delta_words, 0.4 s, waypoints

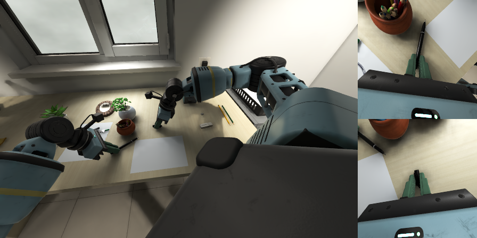R -106 418 419, -43 90 -1, -3 0 100, 13. L -256 417 281, 36 87 33, 67 0 -74, 9. Camera 433, 0 67 74, 100 0 0

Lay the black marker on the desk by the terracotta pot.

R down 2 open 25 L right 1 down 4 tipaway 0 open 29
